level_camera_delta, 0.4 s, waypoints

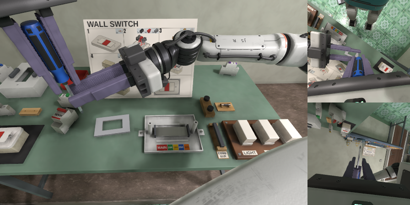R -158 211 212, -90 18 -41, 42 0 -91, 26. L -166 175 209, 1 100 0, -71 0 -70, 25. Base. Head -25 48. Camera 457, 0 74 67, 100 0 0

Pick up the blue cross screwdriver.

R545498518503500493500 L447514503500470500475 E500500
